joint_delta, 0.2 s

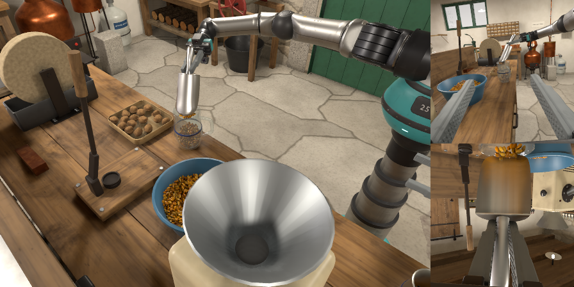R joints 115 101 -124 39 -7 85 87, 303 -616 261, 88 44 -19, -43 90 9, 17. L joints -12 18 14 134 -69 79 -56, 258 48 240, 13 -99 7, -99 -13 1, 80. Torso joints 282. Camera 872 42 723, -54 -52 -67, -68 73 -1

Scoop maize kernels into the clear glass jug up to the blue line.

R500500501501500500501483
